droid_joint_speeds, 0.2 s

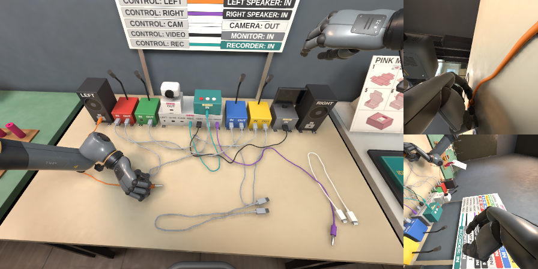R joints 30 126 -36 124 10 18 53, 551 -269 395, 73 -2 -68, 27 93 26, 11, tips 16 27 123, 25 65 125, 6 44 74, -13 41 67. L joints 69 69 -121 89 -11 70 -17, 390 173 6, 9 -73 -68, 94 29 -19, 5, tips 17 -29 107, 25 -57 108, 6 -44 75, -13 -40 67. Torso joints 630. Base. Head 0 50. Camera 124 -1 600, 64 0 -77, 0 -100 0

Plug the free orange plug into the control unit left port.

[0.00, 0.00, 0.00, 0.00, 0.00, 0.00, 0.00, 0.89, 0.000, 0.000, 0.000, 0.000, 0.000, 0.000, 0.000, 0.000, 0.000, 0.000, 0.000, 0.000, 0.00, 0.00, 0.00, 0.00, 0.00, 0.00, 0.00, 0.95, 0.000, 0.000, 0.000, 0.002, 0.007, 0.002, 0.000, 0.000, 0.000, 0.000, 0.000, 0.000, 0.000, 0.000, 0.000, 0.00, 0.00, 0.00]
